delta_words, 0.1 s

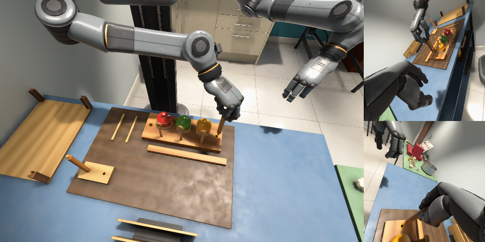R 141 440 322, 7 100 -7, 73 -10 -68, 6, tips 16 33 124, 24 54 125, 6 57 125, -14 43 56. L 386 442 414, 1 100 0, 73 -1 69, 32, tips 17 -23 123, 26 -71 124, 6 -71 124, -13 -40 66. Base. Camera 631, 0 83 55, 100 0 0

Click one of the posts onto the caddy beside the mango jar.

R left 1 down 8 tipaway 0 close 6t501509497i500497499m500494498r500500500 L right 0 open 1t500501500i500500500m500500500r500499500 B500500500
